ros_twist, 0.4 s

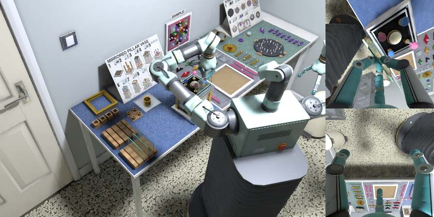R 304 -452 254, 0 0 -100, 0 100 0, 142, tips 0 -82 147, 71 41 147, -71 41 147. L 433 125 284, 7 -4 -100, 83 55 3, 0, tips 0 10 146, 6 -5 146, -6 -5 146. Base. Camera -705 610 1329, 67 -15 -73, -21 -98 1

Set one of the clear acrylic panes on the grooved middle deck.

right_twist: {linear: {x: 0.000, y: 0.000, z: 0.000}, angular: {x: 0.00, y: 0.00, z: 0.00}}
right_gripper: {position: 0.142}
right_thumb: {thumb_x: 0.000, thumb_y: 0.000, thumb_z: 0.000}
right_index: {index_x: 0.000, index_y: 0.000, index_z: 0.000}
right_middle: {middle_x: 0.000, middle_y: 0.000, middle_z: 0.000}
left_twist: {linear: {x: -0.001, y: 0.000, z: -0.007}, angular: {x: 0.00, y: 0.00, z: 0.00}}
left_gripper: {position: 0.000}
left_thumb: {thumb_x: 0.000, thumb_y: 0.000, thumb_z: 0.000}
left_index: {index_x: 0.000, index_y: 0.000, index_z: 0.000}
left_middle: {middle_x: 0.000, middle_y: 0.000, middle_z: 0.000}
cmd_vel: {linear: {x: 0.000, y: 0.000}, angular: {z: 0.000}}
